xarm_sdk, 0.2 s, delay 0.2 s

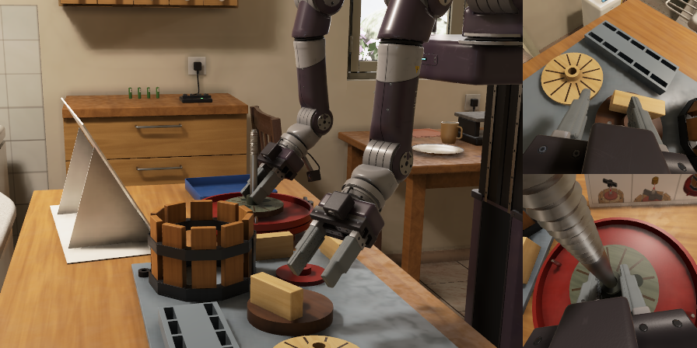R 472 -41 81, 69 25 -68, 35 -94 1, 29. L 493 468 102, 67 42 -62, 54 -84 0, 55. Base. Camera 782 1371 465, -22 -95 -23, -97 23 1
right.set_servo_cartesian([471.6, -41.5, 81.2, 179.4, -47.2, 20.6])
right.set_gripper_position(266)
left.set_servo_cartesian([492.5, 467.9, 102.4, 180.0, -51.9, 32.4])
left.set_gripper_position(493)
base.move(0.0, 0.0, 0.0)

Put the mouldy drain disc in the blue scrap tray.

right.set_servo_cartesian([471.1, -41.0, 168.7, 179.4, -47.1, 20.7])
right.set_gripper_position(174)
left.set_servo_cartesian([493.6, 547.8, 95.6, 180.2, -47.2, 39.0])
